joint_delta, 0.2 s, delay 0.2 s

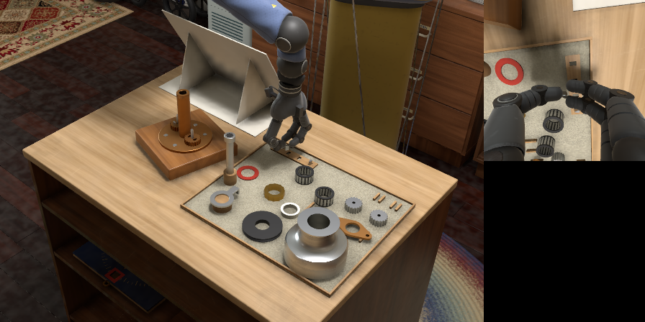R joints 87 39 -115 114 -67 -14 21, 623 -199 54, 0 -2 -100, -79 62 -2, 4, tips 0 -15 159, 15 12 160, -15 13 160. Torso joints 842. Base. Camera 2101 -9 1175, -77 -16 -62, -21 98 0

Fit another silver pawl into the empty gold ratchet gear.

R513552519502479525762498t500502499i500500500m500498499 T496 B500500500
